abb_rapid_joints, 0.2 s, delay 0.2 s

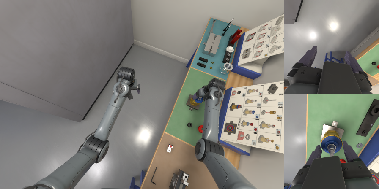R joints 18 6 17 71 6 -90 -25, 515 -412 115, 0 0 -100, 1 -100 0, 72. L joints 19 -5 -21 86 8 -106 14, 513 83 217, 0 0 -100, 0 -100 0, 94. Torso joints 681. Base. Camera 216 1 928, 36 1 -93, 2 -100 0
T_ROB_R: MoveAbsJ [18.5,6.0,17.3,70.8,6.2,-90.1,-24.9], vmax, fine, tool0;
T_ROB_R: g_MoveTo 71.7;
T_ROB_L: MoveAbsJ [19.4,-5.2,-20.9,86.1,8.0,-106.2,13.7], vmax, fine, tool0;
T_ROB_L: g_MoveTo 94.0;
Set_torso [680.8];
Set_base [0.0,0.0,0.0];

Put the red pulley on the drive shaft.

T_ROB_R: MoveAbsJ [7.8,3.5,21.5,84.8,7.4,-93.1,-24.7], vmax, fine, tool0;
Set_base [0.1,0.1,0.0];
